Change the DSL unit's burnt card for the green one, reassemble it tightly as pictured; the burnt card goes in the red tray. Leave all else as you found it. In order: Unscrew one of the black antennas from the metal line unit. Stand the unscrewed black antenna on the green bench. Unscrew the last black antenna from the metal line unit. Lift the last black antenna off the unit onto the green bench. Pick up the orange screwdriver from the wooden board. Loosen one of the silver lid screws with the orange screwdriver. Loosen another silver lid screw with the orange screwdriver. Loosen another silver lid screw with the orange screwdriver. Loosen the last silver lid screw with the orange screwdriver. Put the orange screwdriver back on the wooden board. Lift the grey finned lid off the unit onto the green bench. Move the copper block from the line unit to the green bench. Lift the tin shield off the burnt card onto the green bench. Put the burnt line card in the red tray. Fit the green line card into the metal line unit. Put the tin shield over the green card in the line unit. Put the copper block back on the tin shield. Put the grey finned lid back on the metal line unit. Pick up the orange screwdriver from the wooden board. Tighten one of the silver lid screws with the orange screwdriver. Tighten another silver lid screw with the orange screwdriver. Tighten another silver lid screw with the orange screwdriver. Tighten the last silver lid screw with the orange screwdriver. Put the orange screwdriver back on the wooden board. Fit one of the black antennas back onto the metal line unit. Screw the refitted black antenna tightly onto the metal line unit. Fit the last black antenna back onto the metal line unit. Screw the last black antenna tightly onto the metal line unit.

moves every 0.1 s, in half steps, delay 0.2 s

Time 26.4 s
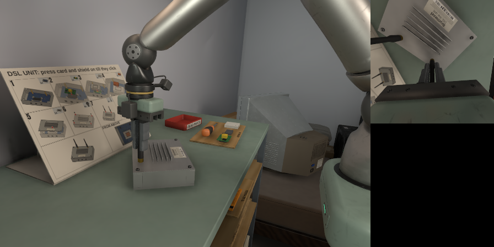C516 R476559395500600500582500442013e550451380

R500500500500400500500
R500500500500384500500
R500500500500382500500
R500500500500382500500
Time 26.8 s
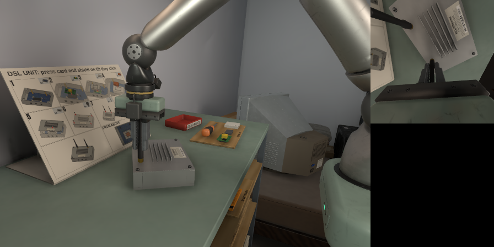C516 R476559395500600500599500487013e550451383

R500500500500384500500
R500500500500384500500
R500500500500382500500
R500500500500382500500
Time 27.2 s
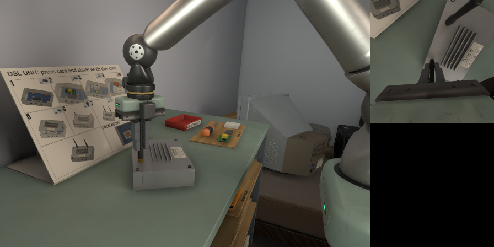C516 R476559395500600500572500570013e552451390

R499500499500382500500e504510543
R499500499500384500500
R499500499500382500500
R499500499500382500500
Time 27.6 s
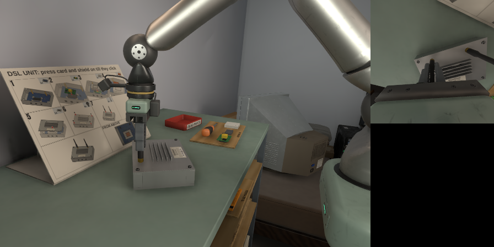C516 R476559395500600500501500600013e553452398

R499500499500382500500
R499500499500384500500
R499500499500384500500
R500500497500382500500
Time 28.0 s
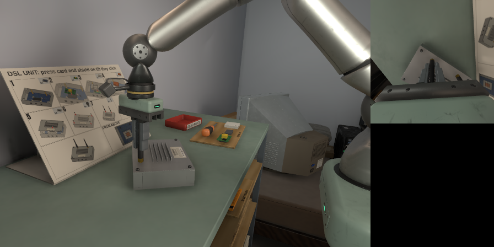C516 R476559395500600500416500554013e553455406

R500500497500382500500
R500500497500382500500e502524544
R500500497499382499500
R500502500499384499500
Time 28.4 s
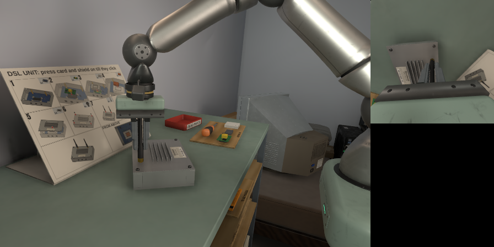C516 R476559395500600501405500468013e554458414

R500502500497392500500
R501498499499432501500
R501496499
R500496500500496500500
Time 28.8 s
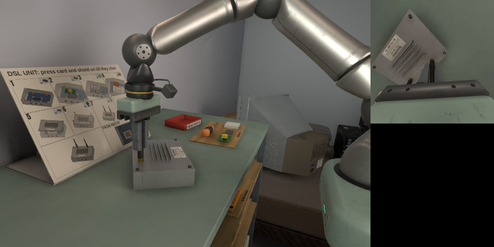C516 R476559395500600500459500409013e554464423

R500498500
hold
hold
R500496500
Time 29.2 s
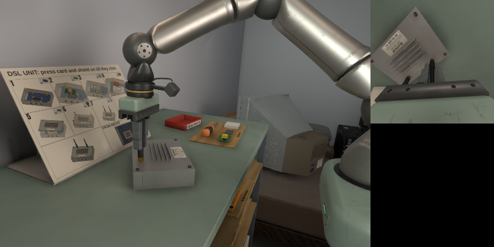C516 R476558395500600500463500407013e554464424

R500490500500502500500
R502476496500512500500
R506468492500526500500
R514474479500554500500
R520486465500580500500
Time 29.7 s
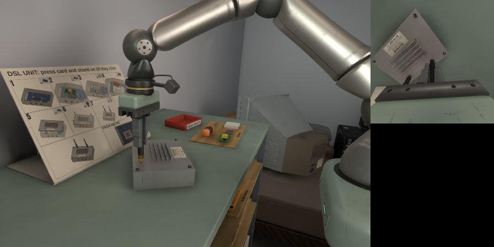C516 R476557395500600500462500408013e555463423

R524500456500592500500
R529510452499598499500
R529514452499600499500
R529514452500600500500
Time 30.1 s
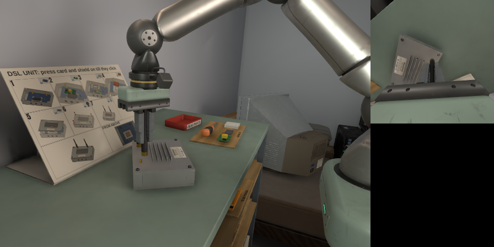C516 R480552388499600500418500442013e558455414

R529514449500600500500
R530514450500600500500e503480451
R529514452501600499500
R529514452500602500500
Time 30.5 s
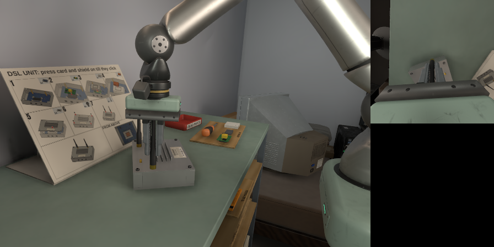C516 R486555379499600500400500506013e559448402

R529516449500602500500
R529518452499598499500
R521526461499582499500
R517536474500564500500
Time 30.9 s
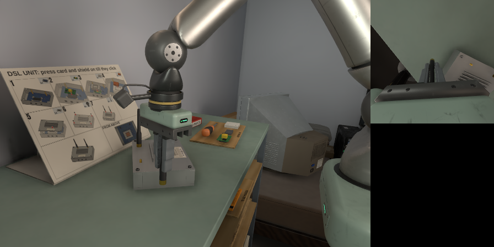C516 R493559366500600500440499580013e560445391

R511546485500538500500
R505548493
R500534500500502500500
R500514500
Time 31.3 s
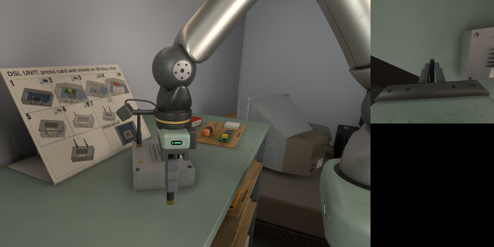C516 R497565360500600500483500599013e558445383

R500504500
hold
hold
R500500500
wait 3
R500500500500500500521
